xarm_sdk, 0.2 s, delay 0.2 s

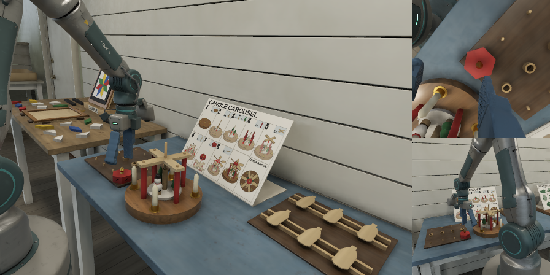R 443 21 101, -1 -1 -100, 98 21 -1, 80. Base. Camera -133 -573 442, 84 44 -31, 48 -87 7
arm.set_servo_cartesian([443.0, 20.8, 100.7, -179.5, 0.5, 102.1])
arm.set_gripper_position(755)
base.move(0.0, 0.0, 0.0)

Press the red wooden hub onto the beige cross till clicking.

arm.set_servo_cartesian([465.8, 43.8, 79.0, -179.8, -0.1, 104.0])
base.move(0.1, 0.2, 0.0)
